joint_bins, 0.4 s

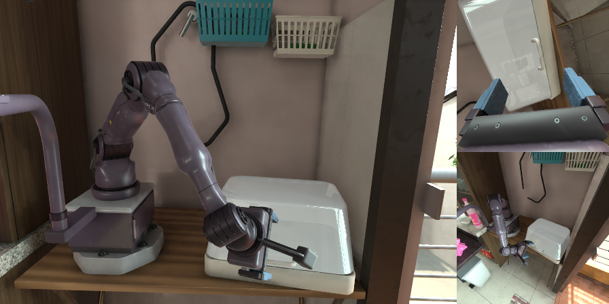R joints 52 54 4 84 49 75 -55, 386 -235 963, 40 71 -58, -17 -57 -81, 94. Camera 323 -729 1249, -2 98 -20, 100 2 2

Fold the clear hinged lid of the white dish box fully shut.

128 126 127 128 127 129 129 255
